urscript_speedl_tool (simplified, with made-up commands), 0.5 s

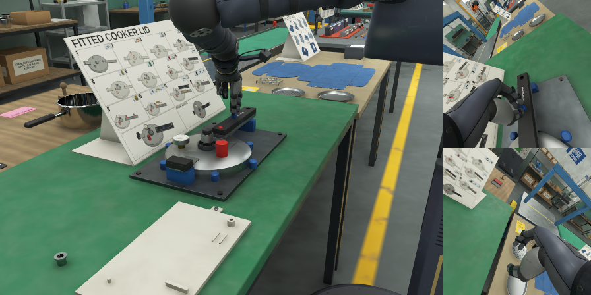R 375 145 1499, 0 100 0, -82 0 58, 40, tips 15 19 124, 24 75 125, 6 74 125, -10 40 66, -21 39 60. L 34 354 1109, 0 100 0, -13 0 -99, 5, tips 15 -37 125, 24 -59 126, 7 -55 126, -10 -40 66, -22 -39 59. Camera 457, 0 39 92, 100 1 0

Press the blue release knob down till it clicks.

right: speedl(in_tool([0.000, 0.000, 0.000, 0.00, 0.00, 0.00]), a=5)
right: rq_move(147)
right: set_thumb([0.000, 0.000, 0.000])
right: set_index([0.000, 0.000, 0.000])
right: set_middle([0.000, 0.000, 0.000])
right: set_ring([0.000, 0.000, 0.000])
right: set_little([0.000, 0.000, 0.000])
left: speedl(in_tool([0.000, 0.000, 0.000, 0.00, 0.00, 0.00]), a=5)
left: rq_move(255)
left: set_thumb([0.000, -0.015, -0.003])
left: set_index([-0.002, 0.011, -0.003])
left: set_middle([-0.002, 0.009, -0.003])
left: set_ring([0.000, 0.000, 0.000])
left: set_little([0.000, 0.000, 0.000])
